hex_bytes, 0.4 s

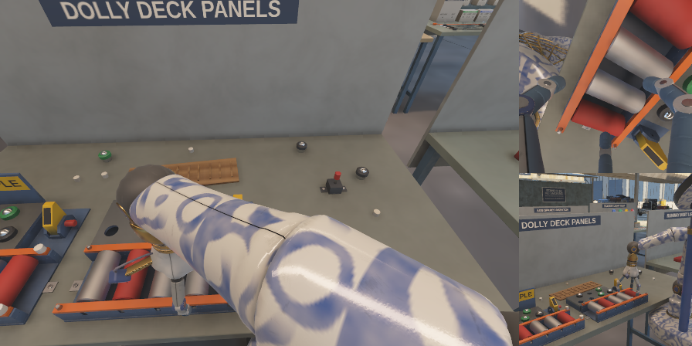R -135 469 210, -2 100 7, -4 -7 100, 107, tips 0 -64 147, 53 30 147, -52 30 147. Base. Camera 1418, 0 69 73, 100 0 0

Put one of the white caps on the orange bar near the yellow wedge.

2C9A1E7FD83480680075B8008898017667A680089E7A3800800800800
